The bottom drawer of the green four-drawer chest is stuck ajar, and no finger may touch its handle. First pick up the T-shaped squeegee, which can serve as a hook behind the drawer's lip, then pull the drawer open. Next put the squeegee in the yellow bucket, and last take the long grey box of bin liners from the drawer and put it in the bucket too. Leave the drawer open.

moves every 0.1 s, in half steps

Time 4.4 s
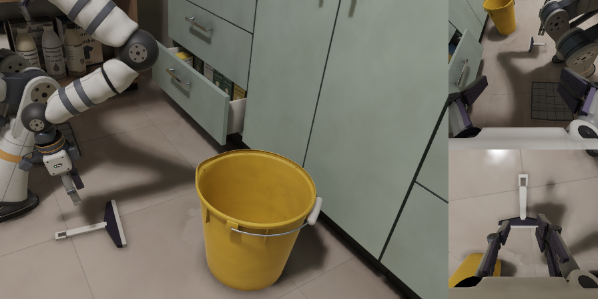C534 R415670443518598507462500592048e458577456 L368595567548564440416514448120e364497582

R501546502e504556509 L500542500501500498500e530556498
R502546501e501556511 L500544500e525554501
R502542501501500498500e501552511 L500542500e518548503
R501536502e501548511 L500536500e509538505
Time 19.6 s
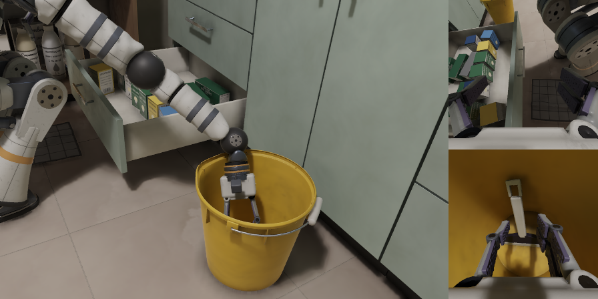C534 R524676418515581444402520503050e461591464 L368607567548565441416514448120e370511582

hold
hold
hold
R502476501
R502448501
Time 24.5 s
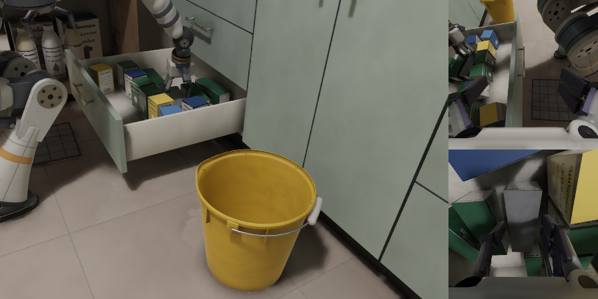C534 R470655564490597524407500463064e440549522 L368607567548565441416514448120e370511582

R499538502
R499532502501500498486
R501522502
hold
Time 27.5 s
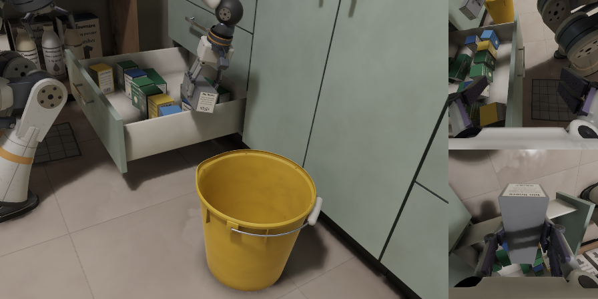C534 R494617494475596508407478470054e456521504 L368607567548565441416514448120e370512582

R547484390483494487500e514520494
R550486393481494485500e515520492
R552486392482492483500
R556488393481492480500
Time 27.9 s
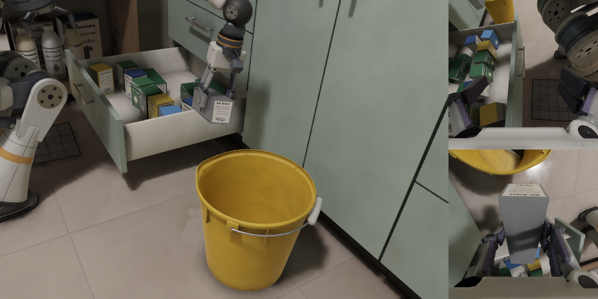C534 R504614473484599496407484468054e459525502 L368607567548565441416514448120e370512582

R558488394481490478500
R562490395482490474500
R562490395481488472500
R563492397481488472500e522502465
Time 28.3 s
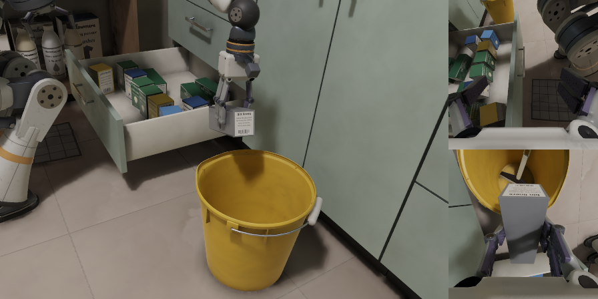C534 R515612453501599484407494463054e464527496 L368607567548565441416515448120e370512582

R565492400481486472500e523502461
R564492403481488472500e525502455
R558490410483488472500e522504458
R547492428485490477500e515502467
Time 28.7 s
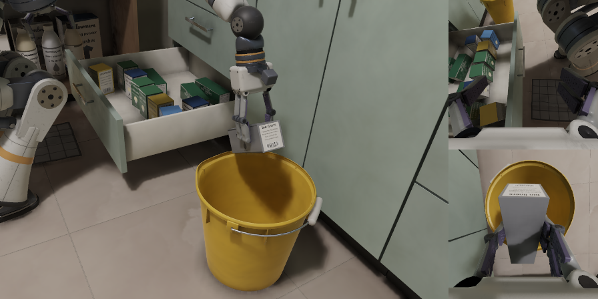C534 R528611434520594473411506455054e469527487 L368607567548565441416514448120e370512582

R533492447490494485500e511502474
R518496472494496492500
hold
R502496499499500498500
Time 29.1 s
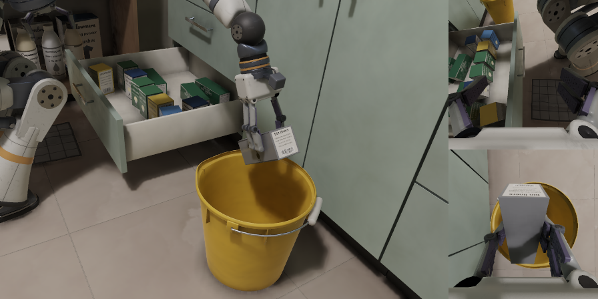C534 R532611427527591470413510451054e471528483 L368607567548565441416514448120e370512582

hold
R500498500
R500510500
R500530500
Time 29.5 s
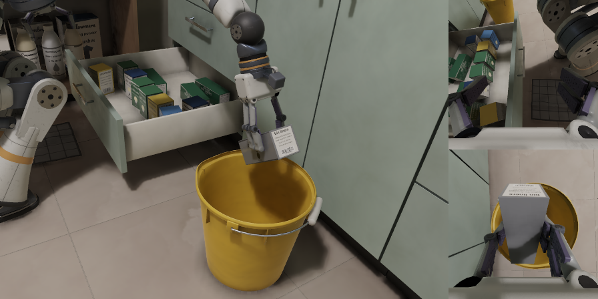C534 R532611427528591469413510452054e471528484 L368607567548565441416514448120e370512582

R500558500
R500582500
R500596500
R500604500e515566477
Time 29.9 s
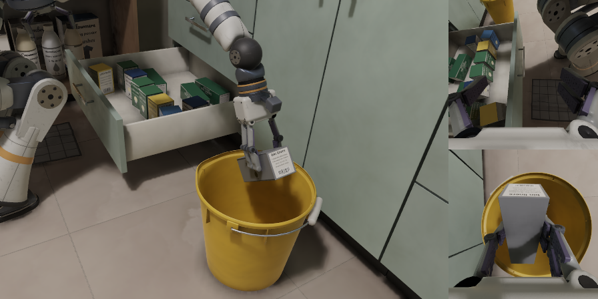C534 R532624427527591469413510452054e473538482 L368607567548565441416514448120e370512582

R499606502
R498606499
R498606499
R500606500
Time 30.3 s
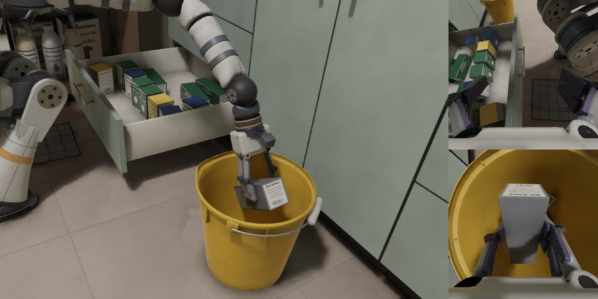C534 R532648426527591469413510452054e474554477 L368607567548565441416515448120e370512582

R499608502
R499604502
R500596500
R502580501501498498500
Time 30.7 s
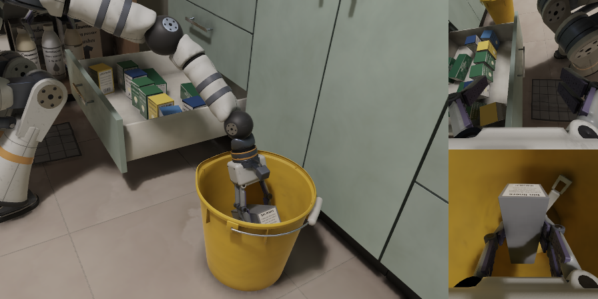C534 R532669426527591469413509452054e470575471 L368607567548565441416514448120e370512582

R502562501501498498518
R502546501
R500530500
R500514500
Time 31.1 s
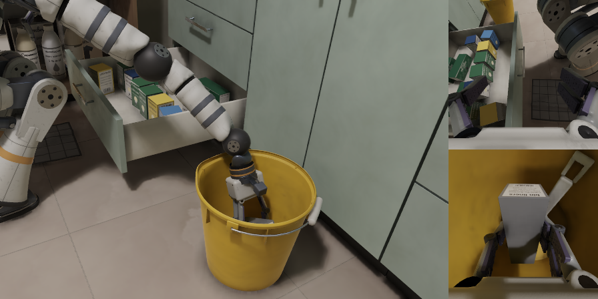C534 R532679426528591469413510451059e465586461 L368607567548565441416514448120e370512582

hold
hold
hold
hold
hold
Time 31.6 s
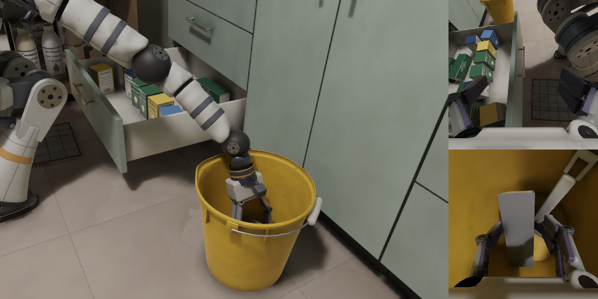C534 R532679427528591469413510451073e465586461 L368607567548565441416514448120e370512582

R500476500
R502448499
R501418502e538410566
R498400501e538388558
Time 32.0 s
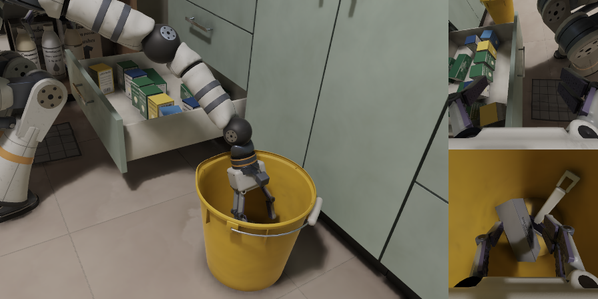C534 R533668426529591469413511451073e469577469 L368607567548565441416514448120e370511582

R497386503e532380548
R498384499e521388537
R498382499e512394530
R498382499e503402528
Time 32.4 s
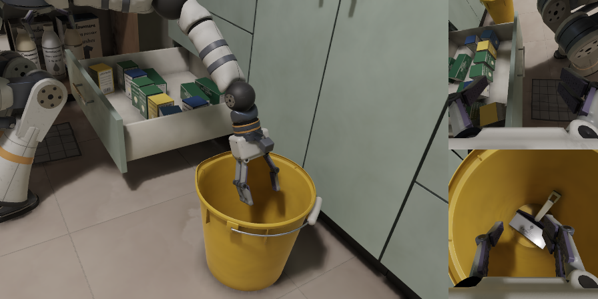C534 R532645427529591469414511451073e474553477 L368607567548565441416514448120e370512582

R500380500e495406526
R501384498e489418524
R501388498e486424519
R501394498
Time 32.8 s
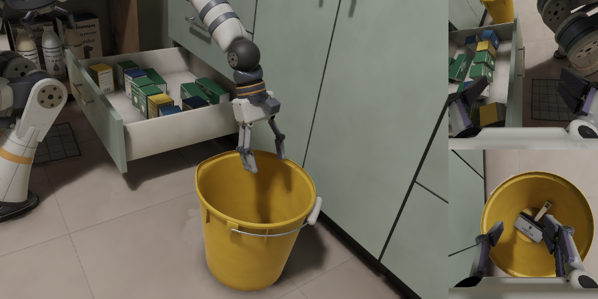C534 R532622427529591469413511451073e473535481 L368606567548565441416514448120e370511582

R501414498
R502440501
R501468498
hold
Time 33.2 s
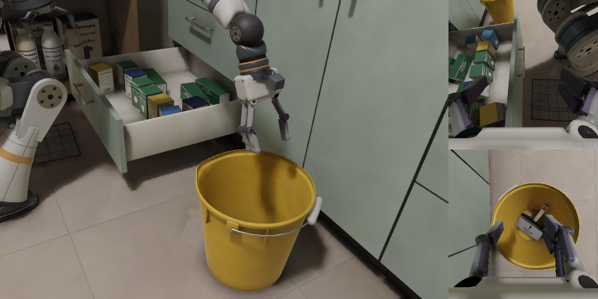C534 R532611426528591469413510451073e471528483 L368607567548565441416514448120e370511582

hold
hold
hold
hold
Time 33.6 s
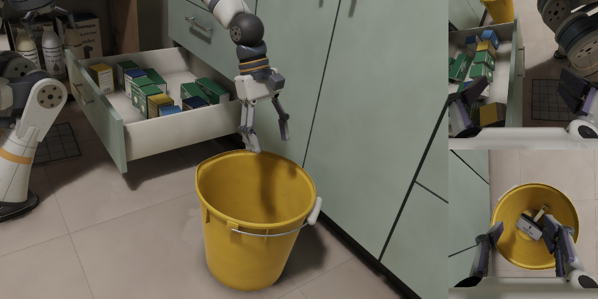C534 R532611426528591469413510451073e471528484 L368607567548565441416514448120e370511582

hold
hold
hold
hold
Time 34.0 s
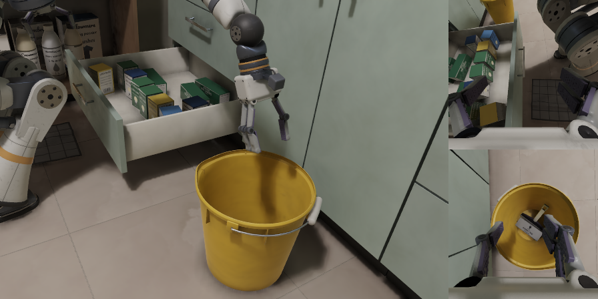C534 R532611426528591469413510451073e471528484 L368607567548565441416514448120e370511582

done
